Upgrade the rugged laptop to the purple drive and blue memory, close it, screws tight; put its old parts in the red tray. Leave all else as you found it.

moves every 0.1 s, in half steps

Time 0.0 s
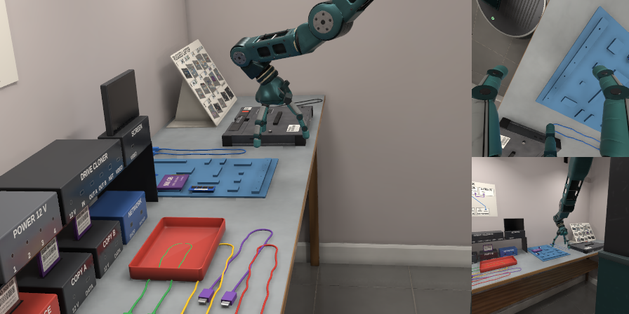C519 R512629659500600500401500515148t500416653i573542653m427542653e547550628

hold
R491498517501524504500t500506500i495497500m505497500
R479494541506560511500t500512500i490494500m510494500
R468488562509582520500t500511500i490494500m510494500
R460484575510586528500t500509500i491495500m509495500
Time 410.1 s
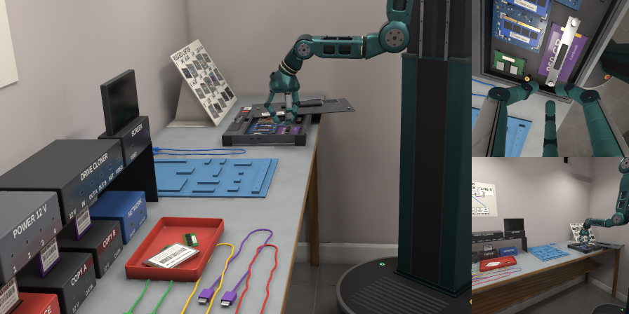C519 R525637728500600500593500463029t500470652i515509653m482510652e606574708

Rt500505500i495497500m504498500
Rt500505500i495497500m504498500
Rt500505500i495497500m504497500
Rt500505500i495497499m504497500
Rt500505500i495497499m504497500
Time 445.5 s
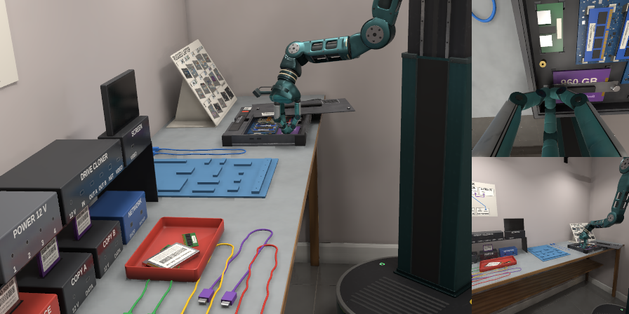C519 R525646729501600500577499564000t500493652i505503653m494503653e596572714

R497514493500602502500
R497514495500592502500
R497514495500584500500
R495514495500560500500
R494514497502526502500
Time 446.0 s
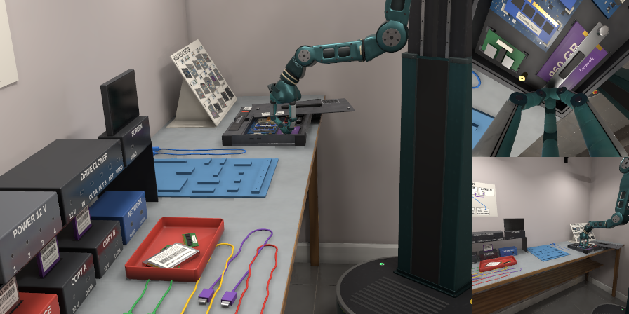C519 R526646729500600499600500490000t500493652i505503653m494503653e604573709

hold
hold
R494502499
R494492499500494500500
R496492499500466498500
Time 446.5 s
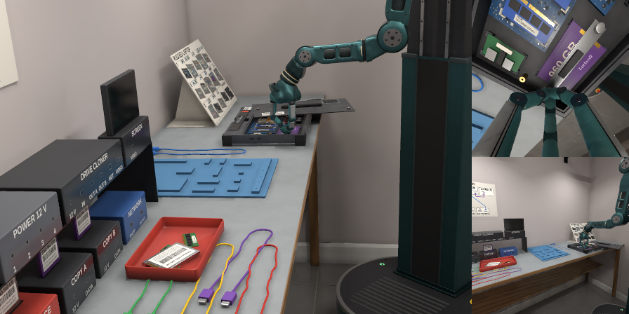C519 R525645728500600500599500489000t500493652i505503653m494503654e605574708

R498494498500436500500
R502498500500416500500i478487484m523487483
R500498502500404502500
R498500502500396500500
R498500502500394500500
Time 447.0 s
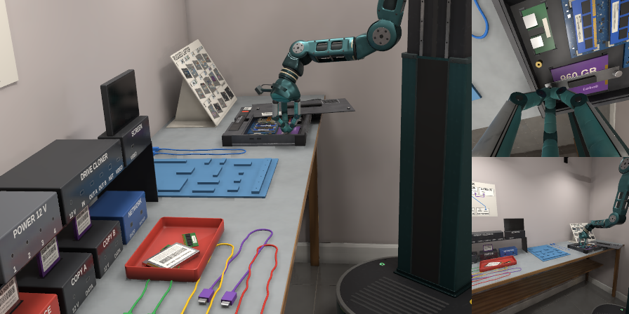C519 R525645728500600501577500563000t500493652i505503653m494503654e598572713

R498500502498394500500
R498500502498394500500
R500500500500394500500
R502500500500394498500
R500500500500394498500
